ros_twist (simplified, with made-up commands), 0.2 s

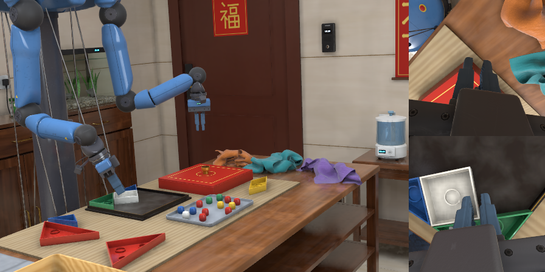R 403 -162 891, 31 31 -90, 69 -72 -1, 13. L 352 410 1011, -1 1 -100, 81 58 0, 13. Base. Camera 1698 -1468 1386, -57 80 -18, 82 57 -6

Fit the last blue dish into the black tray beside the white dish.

right_twist: {linear: {x: -0.001, y: -0.102, z: 0.036}, angular: {x: -0.20, y: 0.20, z: -0.76}}
right_gripper: {position: 0.022}
left_twist: {linear: {x: 0.000, y: 0.000, z: 0.000}, angular: {x: 0.00, y: 0.00, z: 0.00}}
left_gripper: {position: 0.013}
cmd_vel: {linear: {x: 0.000, y: 0.000}, angular: {z: 0.00}}
